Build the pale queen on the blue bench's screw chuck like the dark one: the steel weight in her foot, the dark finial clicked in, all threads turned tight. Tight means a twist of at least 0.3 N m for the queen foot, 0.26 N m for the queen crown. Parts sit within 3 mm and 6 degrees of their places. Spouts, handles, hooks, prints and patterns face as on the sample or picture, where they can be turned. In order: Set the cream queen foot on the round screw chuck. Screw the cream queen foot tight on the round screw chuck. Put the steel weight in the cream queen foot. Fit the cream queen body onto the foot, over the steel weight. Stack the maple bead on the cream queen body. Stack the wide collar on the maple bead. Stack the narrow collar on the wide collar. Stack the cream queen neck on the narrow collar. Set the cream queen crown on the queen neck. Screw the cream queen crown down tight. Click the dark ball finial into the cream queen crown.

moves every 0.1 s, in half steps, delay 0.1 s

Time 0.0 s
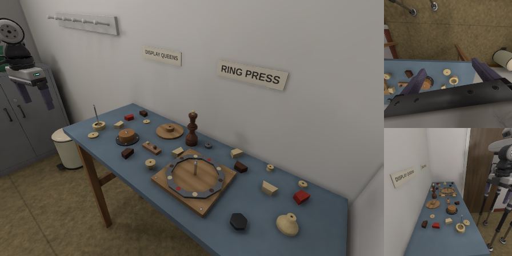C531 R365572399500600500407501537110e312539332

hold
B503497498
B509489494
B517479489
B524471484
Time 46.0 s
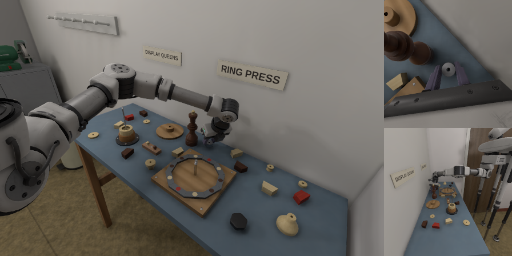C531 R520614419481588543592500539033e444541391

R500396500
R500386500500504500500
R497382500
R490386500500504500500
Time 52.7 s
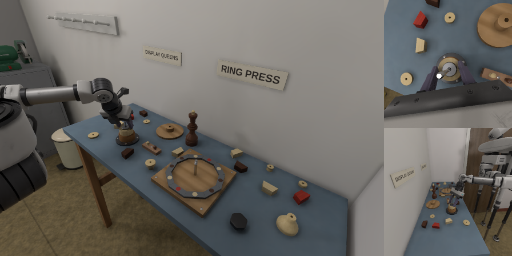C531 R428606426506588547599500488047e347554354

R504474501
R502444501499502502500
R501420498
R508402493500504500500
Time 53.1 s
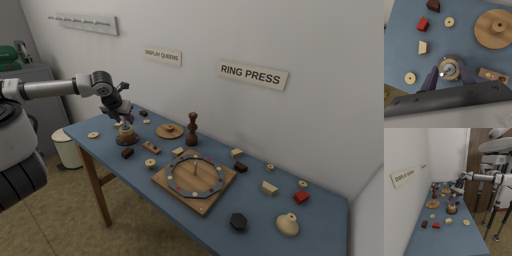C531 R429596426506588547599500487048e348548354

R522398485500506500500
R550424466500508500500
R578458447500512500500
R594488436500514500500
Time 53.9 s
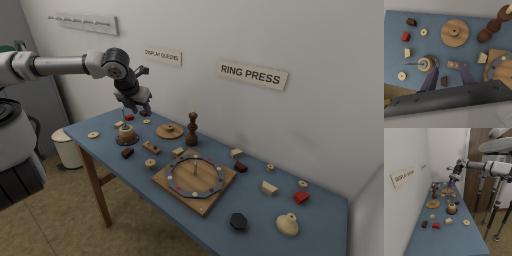C531 R459580406514588545596500470048e362535368

R597508432500514500497
R596510433500514500500
R596510433500516500500
R596512433498516499500
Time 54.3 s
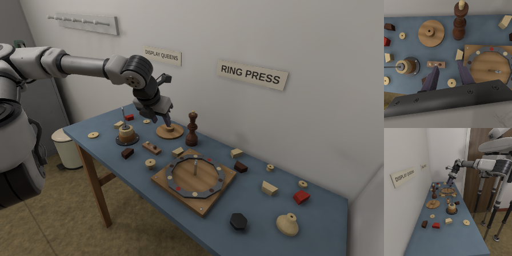C531 R479582392518588543592501460045e380530380

R597514432500516497500
R596516433501514498500
R595516432500514500500
R595518432500516500500
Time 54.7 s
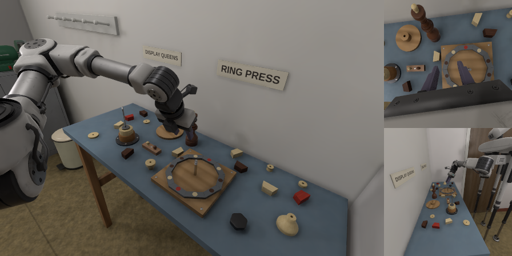C531 R499585379523588541587501451045e403527388

R596520433498516499500
R595522432498516499500
R595522432498514499500
R593524434500516500500
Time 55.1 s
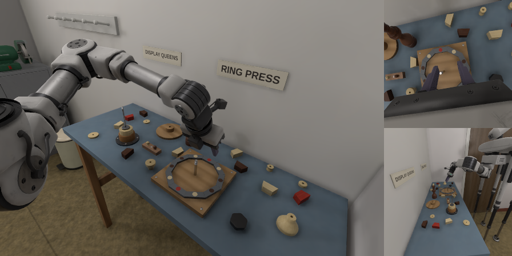C531 R520590365527588538581500442045e429527390

R593526434500516500500
R593528434501516498500
R593530434500514497500
R593530434498514499500
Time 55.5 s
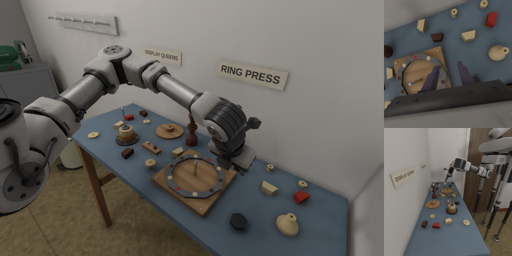C531 R539596351531588535574500433045e452531386

R593530434498516499500
R592530435500516500500
R589530436500514500500
R584528439501514498500
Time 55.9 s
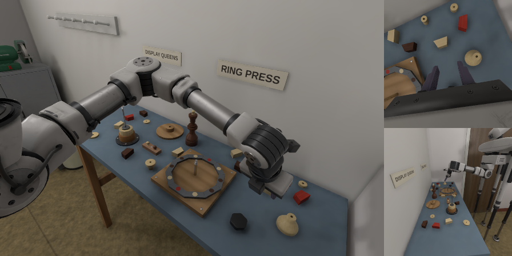C531 R559603338534589532567501426045e472536378

R575524447500512497500
R553516463498510499500
R533506478
R516502490
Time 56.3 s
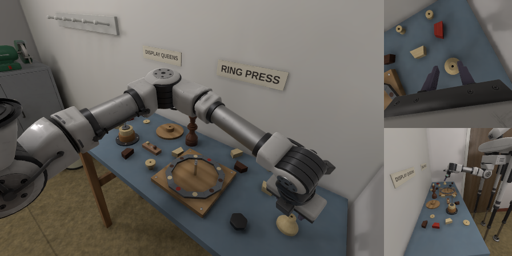C531 R571606330537588529562500421045e483540370

hold
hold
hold
R499502502
hold
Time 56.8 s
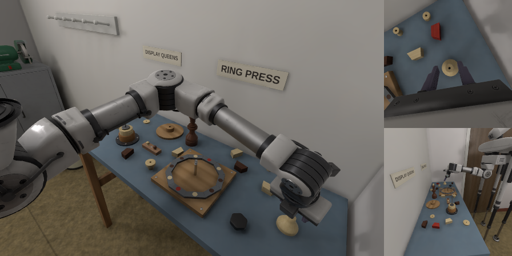C531 R572606329537588529562500421045e483540370

hold
hold
R500506500
R501512498
R503522500
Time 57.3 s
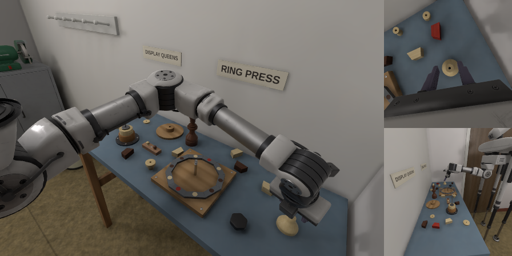C531 R572607329537588529562500421045e483541370

R503526500
R502524501
R500516500
hold
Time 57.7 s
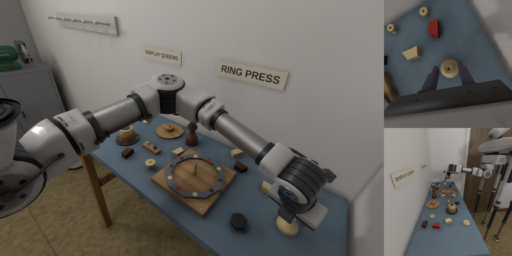C531 R572612330537588529562500421045e484543370

hold
R500500500500500500460
R500500500500500500460
R500500500500500500460
hold
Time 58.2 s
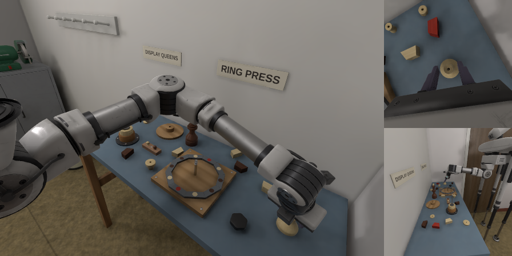C531 R572613329537588529562500421041e484544370

R500500500500500500467
hold
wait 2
R499490502
R492476507
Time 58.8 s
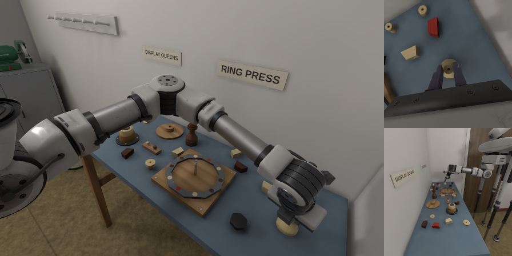C531 R572613329537588529562500421024e484543370

R475460519
R456450534
R436450552
R423458562
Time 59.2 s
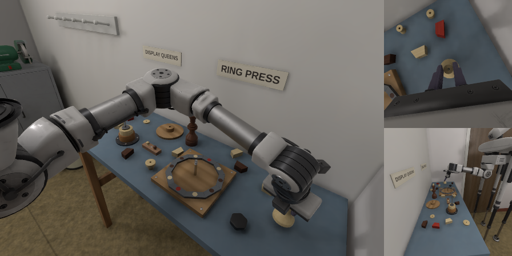C531 R565604334537588529562500421024e474537376

R417464567
R417464567
R417462567502500501500
R417464567
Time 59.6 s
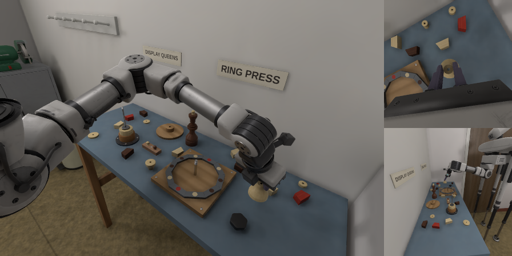C531 R548596348537588529562499421024e453532386

R415464568
R415464568
R417466567
R417468567
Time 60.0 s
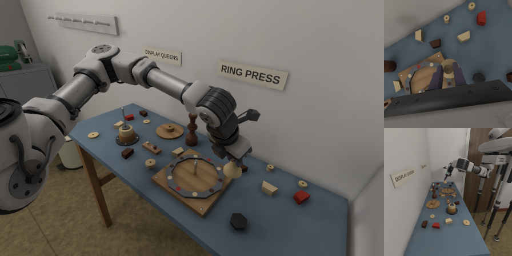C531 R530588361537588529562500421024e429529391

R415470568
R414472570
R414472570
R414474567
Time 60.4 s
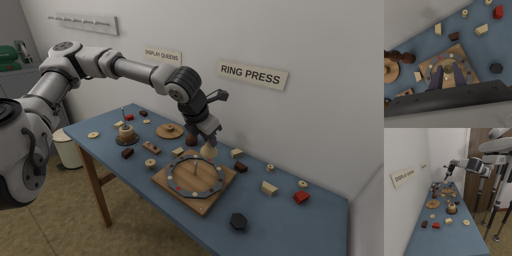C531 R512582375538588529562500421024e403530389

R414476567
R414478570
R413478571
R411480570500500503500
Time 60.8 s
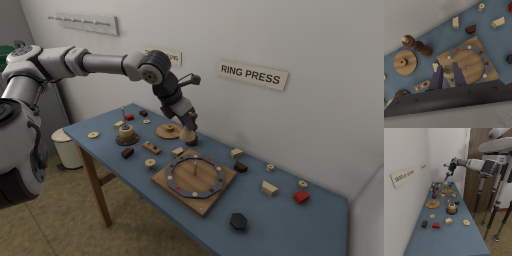C531 R494577389538588529561500421024e380534381

R413482569
R414484570
R413484571
R411486570
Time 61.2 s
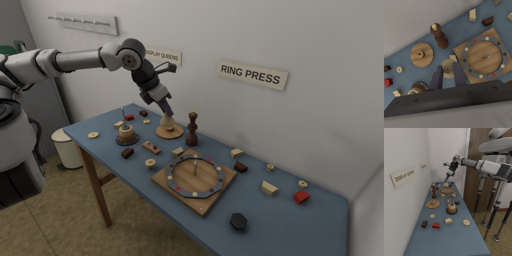C531 R475573403537588529561500421024e365540372

R413486569e450534463
R413488569e462528467
R411488570
R413486569
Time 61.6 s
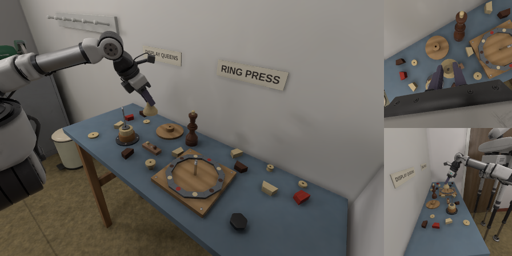C531 R456570417537588529561500421024e356545364

R420486562500500500500
R431490555
R451492540
R470494525
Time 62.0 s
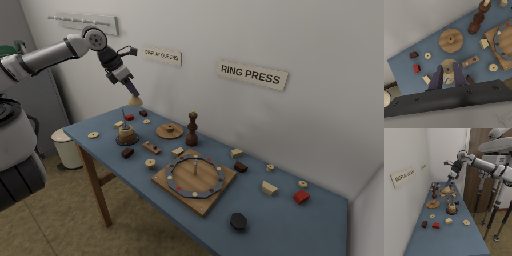C531 R440568430537588529561500421024e353547361

R487496510
hold
R500500500
hold
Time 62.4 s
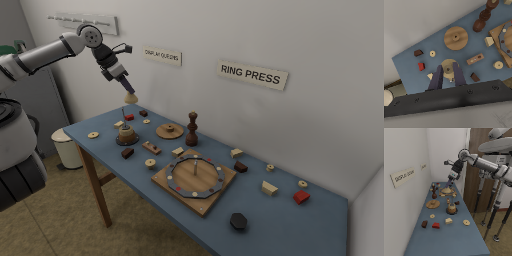C531 R438567432537588529561500421024e352547360

R500502500
hold
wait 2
R494502495
R484502488
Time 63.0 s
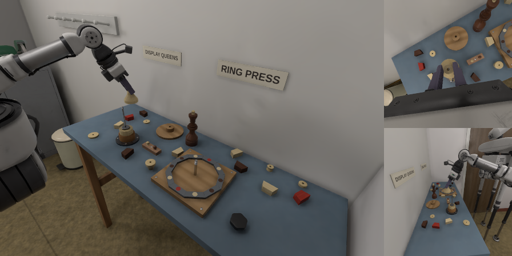C531 R437568431537588529561500421024e352548360

R475504480
R469506478
R471508479
R478508483
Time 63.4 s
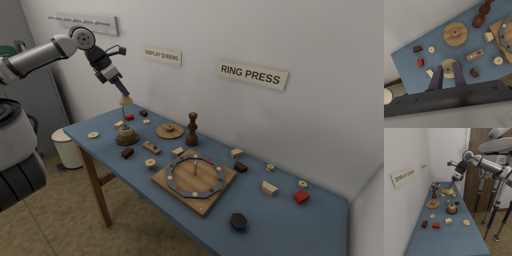C531 R432569427537588529561500421024e348550354

R487506490
R494506495
R497506498
R498506499
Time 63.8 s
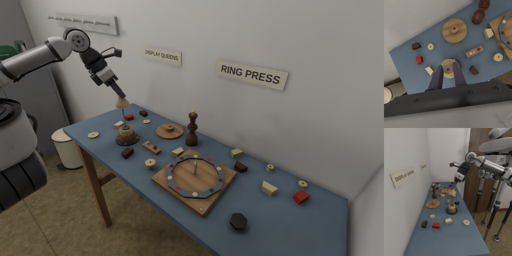C531 R430570425537588529561500421024e347551352

R500506500
R500510500
R500514500
R499516502
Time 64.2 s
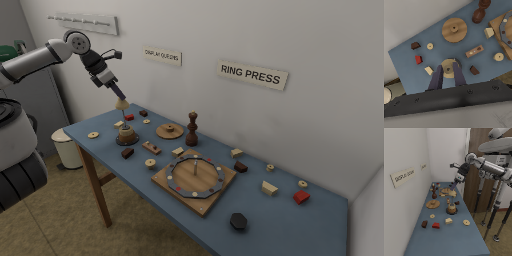C531 R430572425537588529561500421024e346552352

R499520502
R500528500
R500542500
R500554500
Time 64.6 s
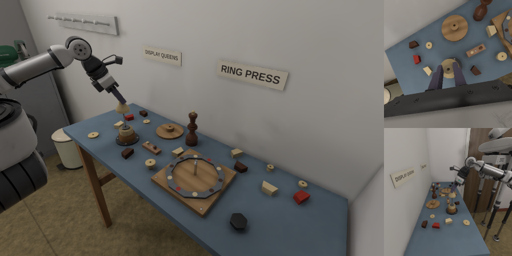C531 R430578426537588529561500421024e346556351

R500560500
R500562500
R500560500
R500556500
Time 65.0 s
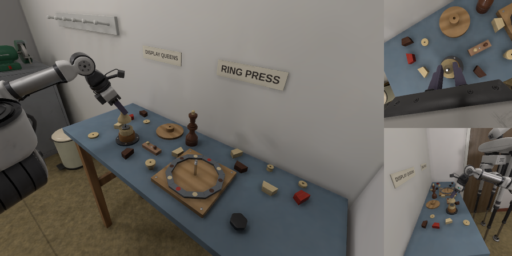C531 R430591426537588529561500421024e345563349

R500542500
R500528500
R500514500
hold
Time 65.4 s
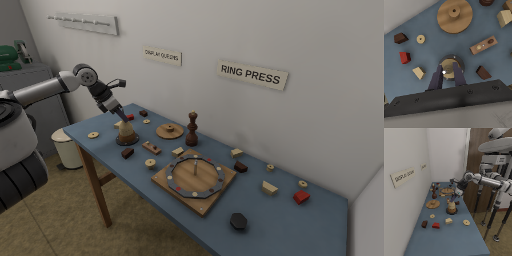C531 R430597426538588529561500421024e345566348

hold
R500506500499500502515
hold
hold
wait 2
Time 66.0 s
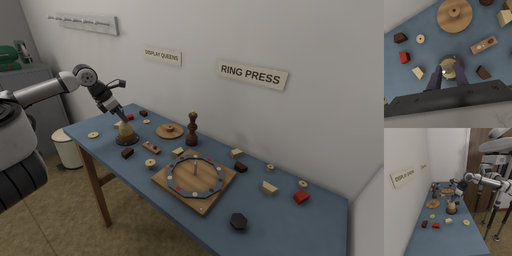C531 R430598426537588529561500421039e345566348

hold
hold
hold
R500488500
R500472500
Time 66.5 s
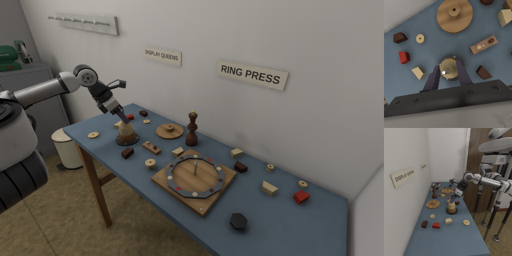C531 R430597426537588529561500421039e345566349

R501446498
R508428496
R533426488
R563442478
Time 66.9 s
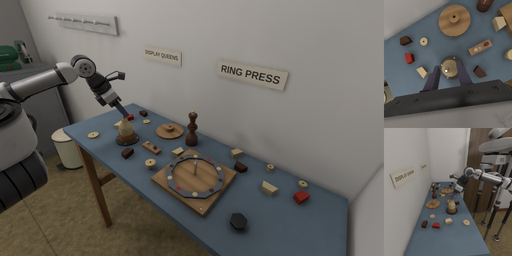C531 R431586425537588529561500421039e346558352

R588474470e531478548
R601504465e537492553
R605522464e540492552
R605524464e548490556
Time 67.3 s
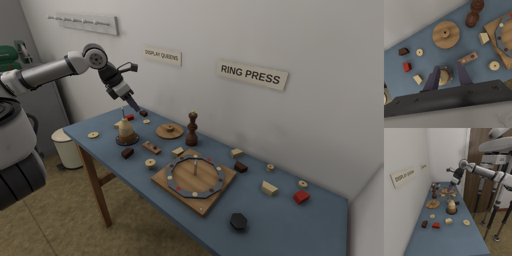C531 R450582419537588529561500421039e354554362

R604522462e558486559
R603520464e561488558
R603524464
R605522464501500498500
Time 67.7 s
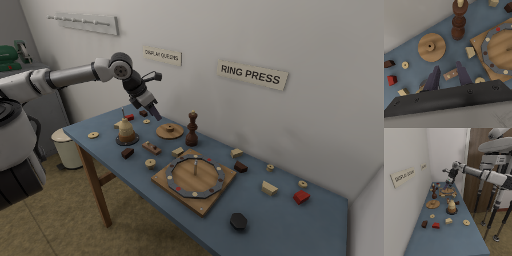C531 R471586412537589529561500421039e367551375

R605522464
R604522462
R604522462
R604522462500500500503
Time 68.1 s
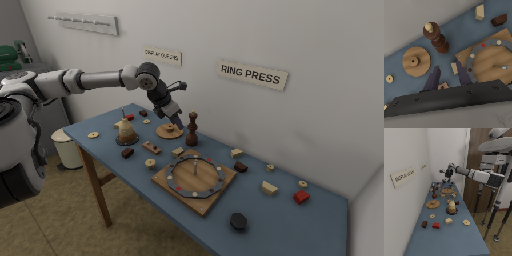C531 R493591404537588529561500421039e385549386

R604520465
R604522465
R604522462
R604522462
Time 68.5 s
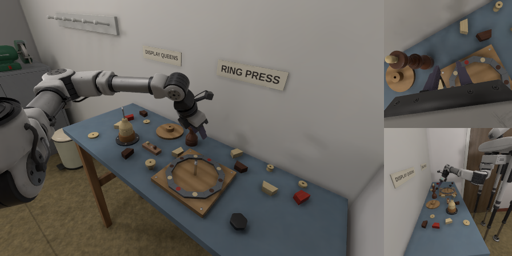C531 R515596397536589529562500421041e408549393

R604520462
R605520464
R604522462
R604522462
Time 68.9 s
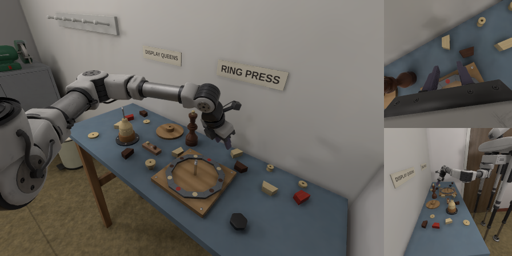C531 R537601390536589529562500421042e432550394

R604522462500500497500
R604520462
R603520464
R603520464
